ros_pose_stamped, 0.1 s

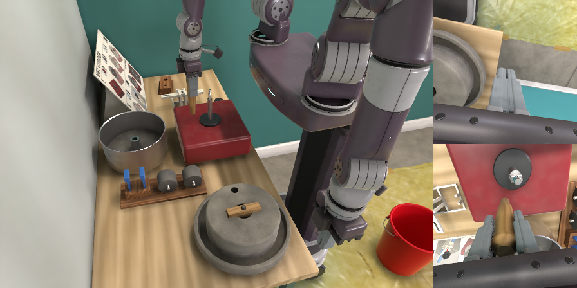R 327 -170 958, 1 -2 -100, -1 100 -2, 29. L 164 442 923, 0 0 -100, 0 100 0, 1. Base. Camera 478 709 1499, -20 -72 -66, -97 26 0
right_pose: {position: {x: 0.3266, y: -0.1698, z: 0.9578}, orientation: {x: -0.004, y: 1.000, z: -0.009, w: 0.006}}
right_gripper: {position: 0.0286}
left_pose: {position: {x: 0.1638, y: 0.4422, z: 0.9227}, orientation: {x: 0.001, y: -1.000, z: 0.002, w: 0.000}}
left_gripper: {position: 0.0014}
base: {forward: 0.0000, left: 0.0000, turn_left: 0.000}

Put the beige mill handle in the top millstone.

right_pose: {position: {x: 0.3200, y: -0.1108, z: 0.9576}, orientation: {x: -0.004, y: 1.000, z: 0.000, w: 0.004}}
right_gripper: {position: 0.0187}
left_pose: {position: {x: 0.1639, y: 0.4420, z: 0.9227}, orientation: {x: 0.001, y: -1.000, z: 0.002, w: 0.000}}
left_gripper: {position: 0.0057}
